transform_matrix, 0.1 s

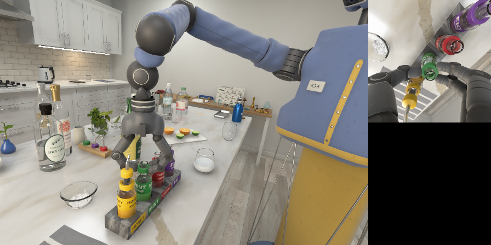R 830 -93 127, -3 1 -100, -95 30 3, 28, tips 0 -27 158, 15 23 160, -15 23 160. Base. Camera 967 364 423, -46 -84 -29, -88 46 9
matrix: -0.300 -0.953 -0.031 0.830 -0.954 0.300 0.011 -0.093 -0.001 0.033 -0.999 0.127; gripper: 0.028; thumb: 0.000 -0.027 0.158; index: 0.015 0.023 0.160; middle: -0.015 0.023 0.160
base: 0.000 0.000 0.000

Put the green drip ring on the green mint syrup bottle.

matrix: -0.300 -0.953 -0.029 0.830 -0.954 0.300 0.011 -0.093 -0.002 0.031 -1.000 0.118; gripper: 0.013; thumb: 0.000 -0.022 0.156; index: 0.015 0.019 0.157; middle: -0.015 0.017 0.158
